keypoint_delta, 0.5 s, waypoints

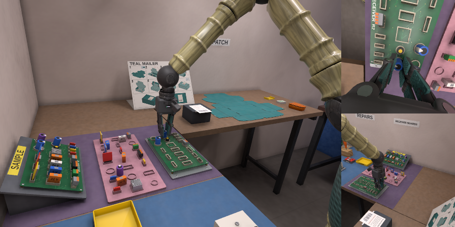R 0 399 813, 0 100 0, -95 0 -31, 18. Base. Camera 448, 2 37 93, 100 -6 0

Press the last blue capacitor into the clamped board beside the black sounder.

R500500500482499499519499502
